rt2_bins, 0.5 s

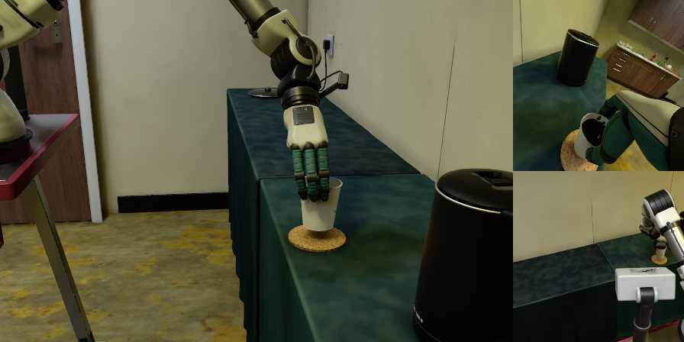R 877 -297 97, 13 -8 -99, -17 -98 5, 54, tips 15 14 124, 21 83 125, 4 82 125, -12 77 122. Camera 679 -1091 405, 11 94 -33, 99 -11 0

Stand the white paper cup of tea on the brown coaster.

0 127 128 119 128 128 128 154 128 128 128 128 127 128 128 127 128 128 128 128
